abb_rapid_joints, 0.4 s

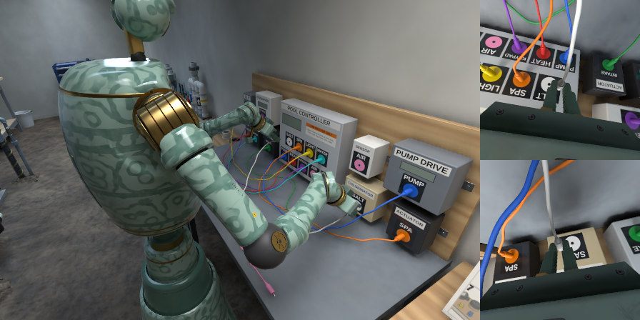R joints 24 38 -32 93 35 -61 51, 570 -307 85, 70 0 -72, 0 100 0, 12. L joints 35 17 -39 103 34 -100 72, 566 132 184, 70 2 -72, -1 100 2, 12. Torso joints 403. Base. Camera -37 -734 655, 38 79 -48, 89 -46 -6
T_ROB_R: MoveAbsJ [24.5,37.8,-32.5,92.6,35.3,-61.2,51.1], vmax, fine, tool0;
T_ROB_R: g_MoveTo 12.4;
T_ROB_L: MoveAbsJ [34.9,16.6,-39.3,103.3,33.7,-99.9,72.1], vmax, fine, tool0;
T_ROB_L: g_MoveTo 12.4;
Set_torso [403.2];
Set_base [0.0,0.0,0.0];

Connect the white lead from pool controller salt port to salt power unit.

T_ROB_R: MoveAbsJ [30.4,33.8,-34.6,87.0,42.4,-69.5,50.0], vmax, fine, tool0;
T_ROB_R: g_MoveTo 0.0;
T_ROB_L: MoveAbsJ [36.6,14.3,-40.9,98.6,31.5,-97.2,71.8], vmax, fine, tool0;
T_ROB_L: g_MoveTo 0.0;
Set_base [-0.1,0.0,0.0];
